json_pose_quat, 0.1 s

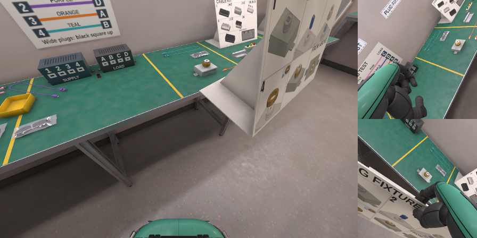R 558 -289 379, -23 -17 -96, 76 58 -28, 0, tips 13 47 122, 23 59 125, 8 59 124, -11 43 55, -22 42 51. L 506 130 470, 0 0 -100, -100 0 0, 11, tips 18 -28 107, 18 -65 107, 6 -43 74, -10 -40 66, -21 -39 60. Base. Head 0 35. Camera 192 -2 390, 65 0 -76, 0 -100 0
{"right": {"position": [0.558, -0.289, 0.379], "rotation": [0.064, -0.441, -0.886, 0.128], "gripper": 0.000, "thumb": [0.013, 0.047, 0.122], "index": [0.023, 0.059, 0.125], "middle": [0.008, 0.059, 0.124], "ring": [-0.011, 0.043, 0.055], "little": [-0.022, 0.042, 0.051]}, "left": {"position": [0.506, 0.130, 0.470], "rotation": [0.000, 0.707, -0.707, -0.001], "gripper": 0.011, "thumb": [0.018, -0.028, 0.107], "index": [0.018, -0.065, 0.107], "middle": [0.006, -0.043, 0.074], "ring": [-0.010, -0.040, 0.066], "little": [-0.021, -0.039, 0.060]}, "base": [0.000, 0.000, 0.000], "head": [-0.001, 0.617]}

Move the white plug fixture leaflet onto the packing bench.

{"right": {"position": [0.558, -0.287, 0.380], "rotation": [0.064, -0.441, -0.886, 0.130], "thumb": [0.019, 0.082, 0.099], "index": [0.020, 0.041, 0.117], "middle": [0.005, 0.039, 0.113], "ring": [-0.010, 0.043, 0.056]}, "left": {"position": [0.506, 0.132, 0.470], "rotation": [0.001, 0.707, -0.707, 0.000], "gripper": 0.012, "middle": [0.006, -0.043, 0.075], "ring": [-0.010, -0.041, 0.067]}, "base": [-0.031, -0.009, -0.081]}
